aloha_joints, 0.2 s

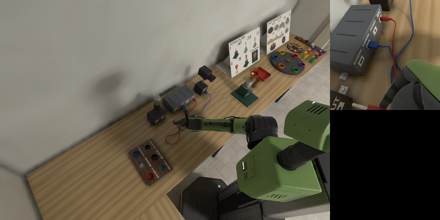R joints -9 32 128 -106 159, 402 -370 89, 72 -10 -69, -55 -68 -48, 2, tips 16 34 124, 16 58 126, 7 44 65, -10 42 58. Torso joints 773. Base. Camera 474 263 1130, 1 -57 -82, -99 -11 6
[-0.158, 0.553, 2.234, -1.853, 2.782, 0.02, 0.016, 0.034, 0.124, 0.016, 0.058, 0.126, 0.007, 0.044, 0.065, -0.010, 0.042, 0.058, 0.773, 0.000, 0.000, 0.000]

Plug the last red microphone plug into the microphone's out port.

[-0.063, 0.466, 2.093, -1.866, 2.754, 0.01, 0.017, 0.040, 0.123, 0.017, 0.050, 0.124, 0.007, 0.045, 0.064, -0.010, 0.042, 0.058, 0.773, 0.000, 0.000, 0.000]
